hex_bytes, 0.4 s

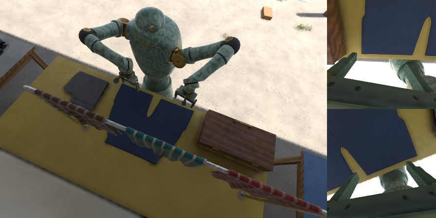R -168 872 549, 0 100 0, -83 0 55, 110. L 186 852 428, 0 100 0, -84 0 55, 110. Base. Camera 1073, 6 92 40, 100 -6 0

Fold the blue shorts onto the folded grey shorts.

7FA7FF7FC8008008000007FB8077F580080080000087F91C9B3
